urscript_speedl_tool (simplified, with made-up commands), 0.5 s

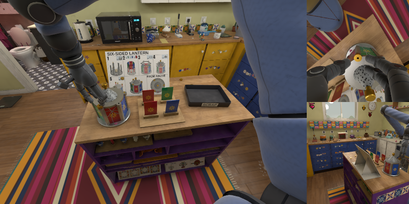R -251 353 395, 2 99 11, -84 -4 54, 35, tips 0 -30 177, 15 28 178, -15 28 178. Camera 554, 0 68 73, 100 0 0

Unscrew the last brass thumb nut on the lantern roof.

speedl(in_tool([0.001, -0.002, 0.023, 0.01, 0.00, 0.13]), a=5)
rq_move(213)
set_thumb([0.000, 0.010, -0.002])
set_index([0.000, -0.009, -0.002])
set_middle([0.000, -0.008, -0.001])
